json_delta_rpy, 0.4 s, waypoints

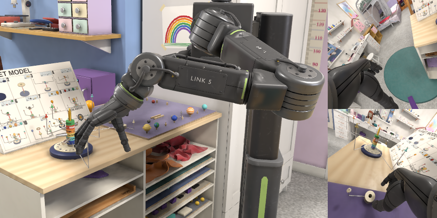R 438 -276 65, -16 21 -96, 78 62 0, 27, tips 12 12 104, 12 66 106, 6 37 63, -8 34 55, -18 33 50. L 287 470 217, 0 0 -100, -99 -17 0, 81, tips 13 10 103, 18 -89 104, 3 -90 105, -11 -90 102, -24 -88 86. Base. Camera 57 1223 525, 13 -95 -27, -99 -14 2

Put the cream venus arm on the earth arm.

{"right": {"position": {"x": -7.1, "y": 4.3, "z": -25.4}, "rotation": {"roll": -0.2, "pitch": 0.0, "yaw": 0.0}, "grip": 0.32, "thumb": {"thumb_x": 0.0, "thumb_y": 0.2, "thumb_z": 0.0}, "index": {"index_x": 0.0, "index_y": 0.2, "index_z": 0.0}, "middle": {"middle_x": 0.0, "middle_y": 0.0, "middle_z": 0.1}, "ring": {"ring_x": 0.0, "ring_y": 0.1, "ring_z": 0.5}, "little": {"little_x": 0.2, "little_y": 0.0, "little_z": 0.0}}, "left": {"position": {"x": 0.0, "y": 0.2, "z": -0.1}}, "base": {"forward": 0.1, "left": 0.1, "turn_left": 0.0}}
